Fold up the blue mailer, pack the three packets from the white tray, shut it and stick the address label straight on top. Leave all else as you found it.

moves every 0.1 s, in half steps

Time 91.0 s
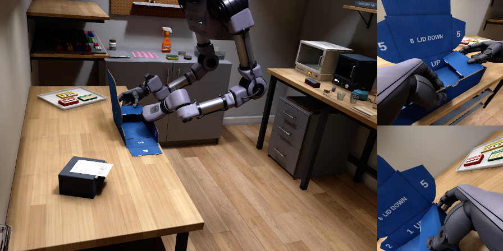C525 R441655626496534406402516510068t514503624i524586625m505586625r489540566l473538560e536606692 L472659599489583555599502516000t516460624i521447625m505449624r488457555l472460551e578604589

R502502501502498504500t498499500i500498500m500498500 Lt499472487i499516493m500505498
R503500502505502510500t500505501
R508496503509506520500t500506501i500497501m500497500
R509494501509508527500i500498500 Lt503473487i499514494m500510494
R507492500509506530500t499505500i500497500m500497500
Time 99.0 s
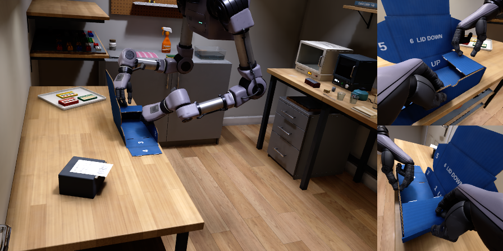C525 R442650625523597497464506407025t515526624i522568625m505565623r489541566l473538560e504612692 L471659599489583554599502516000t515460624i521447625m505450624r488457555l472460551e578604589

R508512505517476511500t500498500i500502500m500513505
R509512508510476514500m500513505
R508514510505476518500i500502500m500514505
R508516510499476516500t500498500m500514505
R506516509493476514500t500499500m500514505
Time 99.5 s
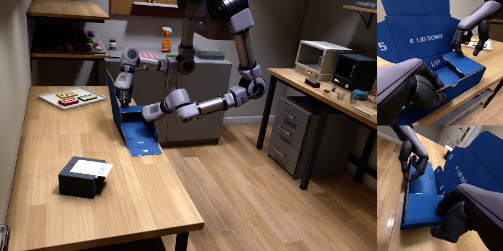C525 R443650627507600504483505402031t515524624i523570625m505569624r489541566l473538560e506612690 L472659599489583555599502516000t515460624i521447625m505450624r488457555l472460551e578604589

R505518510488478511500
R506520509483482508500m500513505
R503520509480484506500
R502522508476484504500
R503522507474484500500
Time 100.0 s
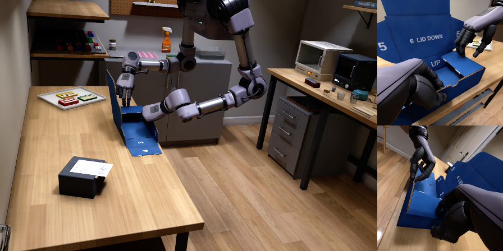C525 R443651628499599484498484401032t515523624i523570625m505571625r489541566l473538560e508611699 L472659599489583555599502517000t515460624i521447625m505450624r488457555l472460551e578604589

R502522504475484498500t500501500i500499500m500504502
R502522504473484497500t500504500m500498500l500500499
R501518503471486498500t501508498i500497499m500491497r500500498l500500498
R499516504467486495500t501509498i500496499m500491497r500500497l500500497
R498514503467484495500t500504499i500498500m500493498r500500497
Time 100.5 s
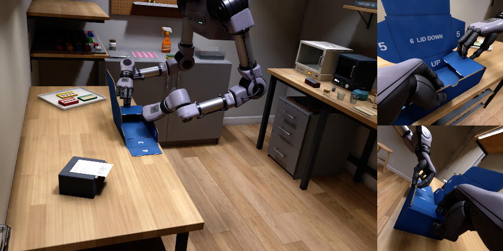C525 R443654627505590458510457410022t516532623i522567624m505570624r489541563l473538557e505611702 L472659599489583555599502517000t515460624i521447625m505450624r488457555l472460551e578604589

R499514502467484495500r500500497l500500498
R499514502467486495500l500500498
R499510502474490495500m500498500r500501498l500501498
R498508499481492497500
R498506499488494497500
